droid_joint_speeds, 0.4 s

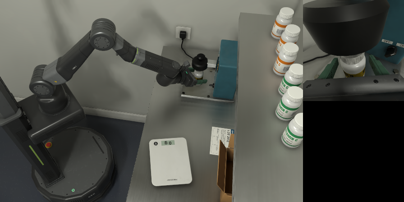R joints 34 56 63 93 23 75, 751 -358 58, 89 -14 -43, -15 -99 0, 78. Torso joints 469. Camera -26 -1118 1278, 32 51 -80, 83 -56 -3

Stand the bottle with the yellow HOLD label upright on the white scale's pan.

[0.00, 0.00, 0.01, 0.03, 0.00, -0.05, 0.58, 0.000]
